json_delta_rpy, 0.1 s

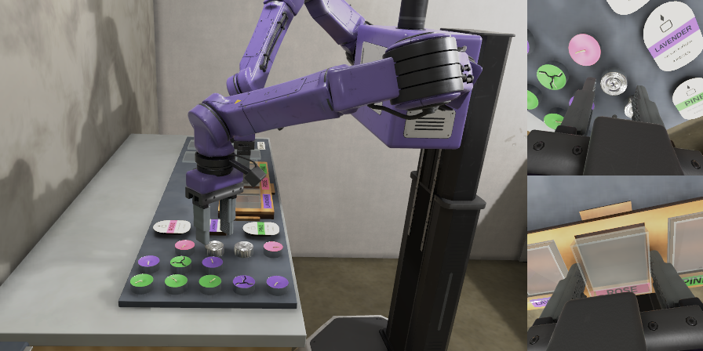R 435 28 59, 0 0 -100, -5 -100 0, 78. L 501 333 56, 0 0 -100, -77 -64 0, 46. Base. Camera 493 1081 454, -10 -93 -36, -100 9 4

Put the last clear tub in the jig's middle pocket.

{"right": {"position": {"x": 0.0, "y": 0.2, "z": -2.6}, "grip": 0.80}}
